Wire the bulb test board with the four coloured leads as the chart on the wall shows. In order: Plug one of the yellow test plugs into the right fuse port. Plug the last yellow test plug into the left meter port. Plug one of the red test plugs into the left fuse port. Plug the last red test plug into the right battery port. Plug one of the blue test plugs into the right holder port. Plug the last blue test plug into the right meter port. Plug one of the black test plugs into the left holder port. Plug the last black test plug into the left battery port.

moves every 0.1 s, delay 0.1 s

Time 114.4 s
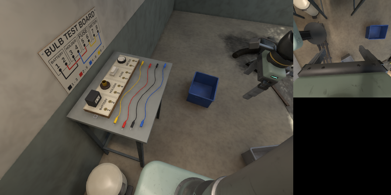C555 R594604337490599512536492593110e550520259

hold
R499500501500499500500
R493502506499497500500
R484506513498493501500
R472510521496488502500
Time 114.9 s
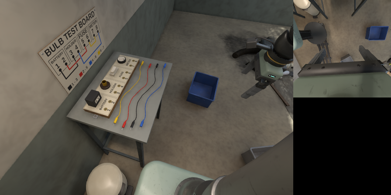C555 R592604339490599511532493594110e550520260

R460514528495483503500
R448519532494478504500
R437523532493475505500
R425527530492472507500
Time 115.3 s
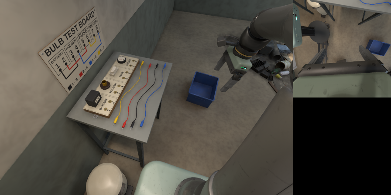C555 R572612351483599498504502600110e549523272

R415531525491470509500
R408534517490468510500
R404535507489468512500
R403535497489469514500
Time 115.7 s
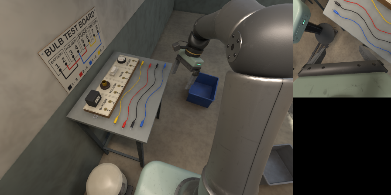C555 R533626361476593473456514589110e542531292

R406533487489470515500
R411529479489472515500
R419525474489475515500
R430521471489479515500
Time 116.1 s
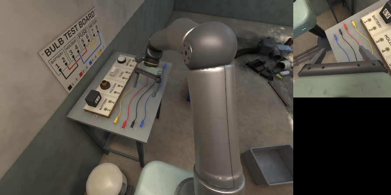C555 R492640354475581446419513557110e531545309

R442517471490482513500
R454513475492486511500
R466509479494490509500
R478506486496493506500
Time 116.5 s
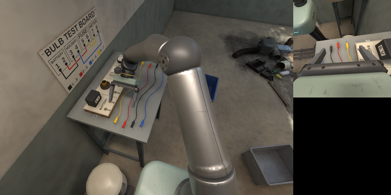C555 R468647342478567429405503532110e520557318

R489502493498497503500
hold
hold
R500500500
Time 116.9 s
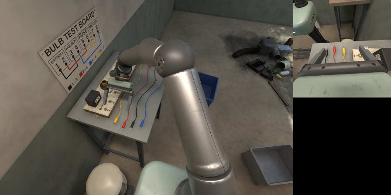C555 R463648339478564427404500528110e518560319

hold
R500502499500500500460
R499505498500500500460
R497509496500500500460
R496514494500500500460
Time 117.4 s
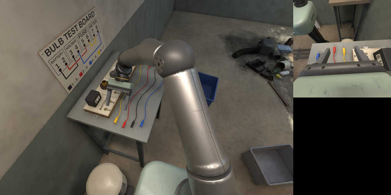C555 R463649339478564427404500528070e517561319

R496521493
R495527491
R495530491
R497529492500501499500
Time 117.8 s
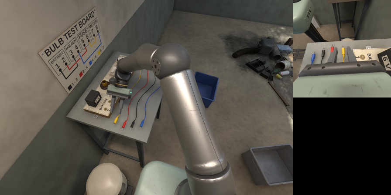C555 R461658336478564427404500528030e515564321

R498525494
R498519496500500500500
R499511498
R500505499
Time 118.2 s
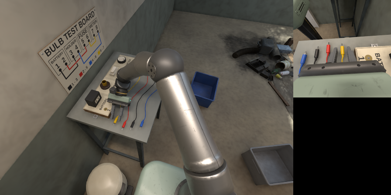C555 R460669333478564426404501529030e513570324

hold
hold
R500500500500500500470
hold
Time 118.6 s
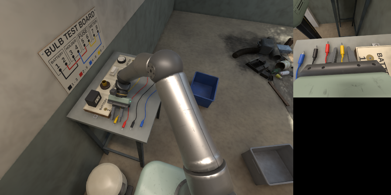C555 R460670333478564426404500529030e513570324

hold
hold
hold
hold
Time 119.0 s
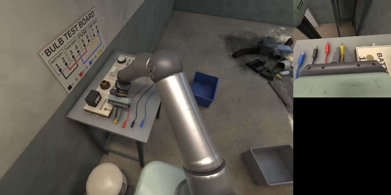C555 R460670333478564426404500529011e513570324

R500488502
R501476505501499501500
R503468511505496503500
R505465518509493504500
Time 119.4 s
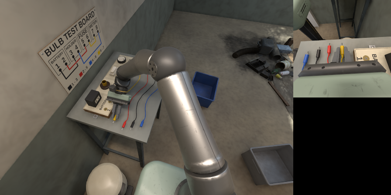C555 R460663334478565427404499527011e514567323

R506469522512490506500
R506476524513489507500
R507481527513490506500
R508483529513490506500
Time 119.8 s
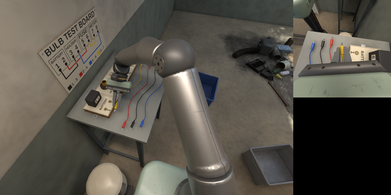C555 R463650344482576438402486511011e517559318

R508485531514489507500
R508487533514489507500
R508489534513490507500
R509491535513490507500
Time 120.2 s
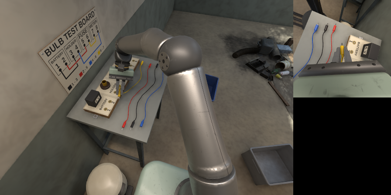C555 R466644359483586452403475491011e520556317

R509493535514489506500
R508495535514489506500
R508496536513490507500
R507498535514490507500
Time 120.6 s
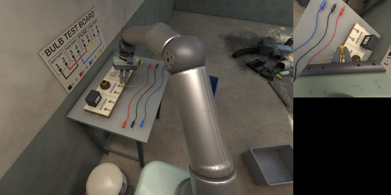C555 R470641375480592467410470469011e523557318

R506499534514490507500
R505500533514490507500
R505502532513489507500
R504503529513489506500
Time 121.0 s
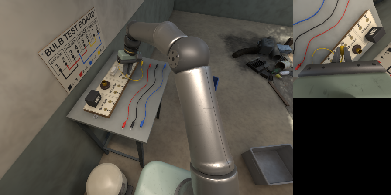C555 R473641390474595484420469449011e526559321

R502504528514490507500
R501504526514490507500
R500506524514490507500
R498507522514490507500
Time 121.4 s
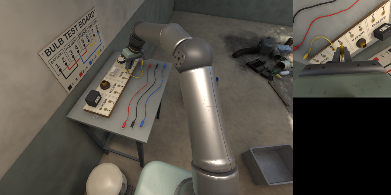C555 R474642402466594499433474431011e531562324

R497507520514489507500
R497509518513489507500
R496510515513490507500
R495509513514490507500
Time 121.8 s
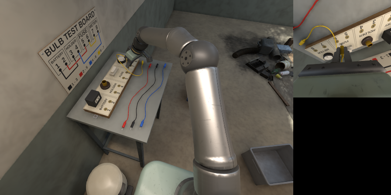C555 R473646411455589511448484416010e536565327

R495509510514490507500
R495510509513490507500
R495511507512491506500
R495512505510492505500
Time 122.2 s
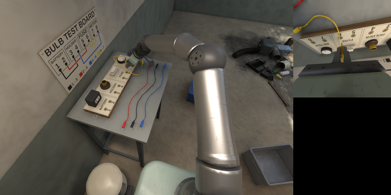C555 R471651415444580521463498407010e543569329

R495511502506495503500
R497509502
R498506500
R500502500
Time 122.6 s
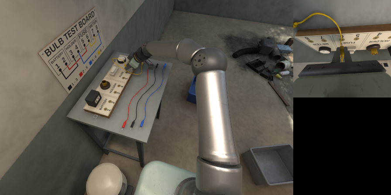C555 R469655417440576523468504405012e547574332

hold
hold
R501501497501500505500
R503502493501500509500
R506505494500500510500
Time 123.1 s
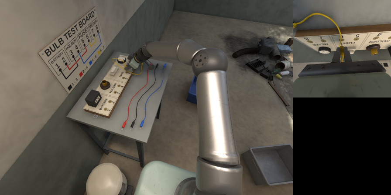C555 R469655416438574524468504405012e550575332

R504506497500499509500
R504505504501500506500
R504502508
R504500511500500500500
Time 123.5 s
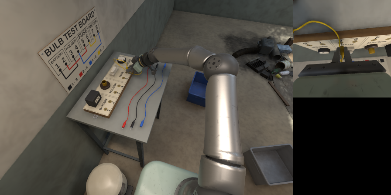C555 R471658415429566524468500405012e559581333

R504500514
R504500514
R503500511
R499498501
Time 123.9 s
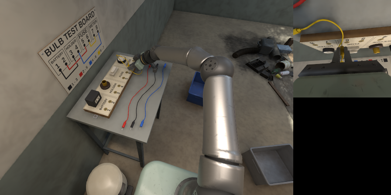C555 R473658421429566524468500405012e558584334

R493497492
R490496487
R489498486
R494499491
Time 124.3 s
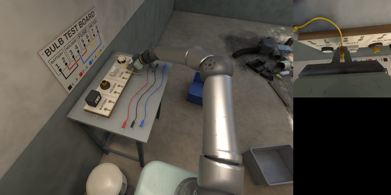C555 R471657419429566525468500405012e557583334

R498500498
hold
hold
hold
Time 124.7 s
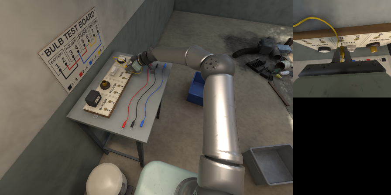C555 R469656416429566524468500405012e557581333

hold
R499502499
R499504499
R499505500
R500505500499500499500
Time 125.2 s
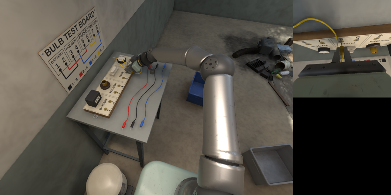C555 R469658416429566524468500405012e557582334

R500505500
R500505500500500500500
R500507500
R500508500
